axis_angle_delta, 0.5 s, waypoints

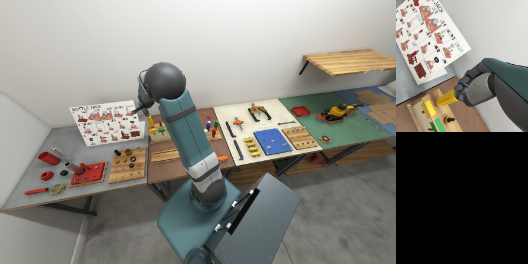R 650 -91 268, 2 0 -100, 98 -18 2, 0, tips 14 41 122, 21 52 123, 5 52 123. Base. Head -46 52. Camera -12 120 866, 43 -44 -79, -72 -70 0

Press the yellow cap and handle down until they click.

position: -3.5 -2.0 1.4; rotation: 0.06 0.44 -0.90 2.9; gripper: 3.3; thumb: 0.1 -1.9 0.3; index: 0.0 1.9 0.2; middle: 0.0 1.8 0.3
base: 0.0 0.0 0.0
head: 0.1 0.0
